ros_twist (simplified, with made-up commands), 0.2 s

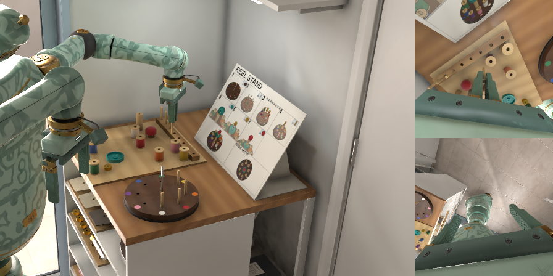R 375 -167 366, 0 0 -100, 0 -100 0, 110. L 280 642 122, 1 2 -100, 0 -100 -2, 7. Base. Camera 980 -1145 1086, -27 84 -47, 94 33 5

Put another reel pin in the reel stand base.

right_twist: {linear: {x: 0.000, y: 0.000, z: 0.000}, angular: {x: 0.00, y: 0.00, z: 0.00}}
right_gripper: {position: 0.110}
left_twist: {linear: {x: 0.059, y: -0.211, z: -0.004}, angular: {x: 0.00, y: 0.00, z: 0.00}}
left_gripper: {position: 0.000}
cmd_vel: {linear: {x: 0.000, y: 0.000}, angular: {z: 0.00}}
